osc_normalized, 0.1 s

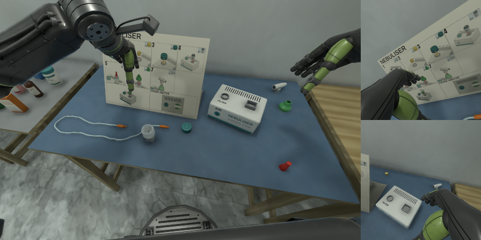R 378 -328 270, 3 41 -91, 88 -45 -17, 96, tips 15 -12 123, 21 106 124, 4 106 125, -13 107 122, -28 104 102. L 512 108 209, 0 0 -100, -100 0 0, 96, tips 15 12 123, 21 -106 124, 4 -106 125, -13 -107 122, -28 -104 102. Base. Camera 97 -8 490, 62 -5 -78, -8 -100 0

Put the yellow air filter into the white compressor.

[0.006, -0.014, 0.009, 0.138, 0.032, -0.154, -1.00, 0.000, 0.000, 0.000, 0.000, 0.000, 0.000, 0.000, 0.000, 0.000, 0.000, 0.000, 0.000, 0.000, 0.000, 0.000, 0.000, 0.000, 0.000, 0.000, 0.000, 0.000, -1.00, 0.000, 0.000, 0.000, 0.000, 0.000, 0.000, 0.000, 0.000, 0.000, 0.000, 0.000, 0.000, 0.000, 0.000, 0.000, 0.000, 0.000, 0.000]
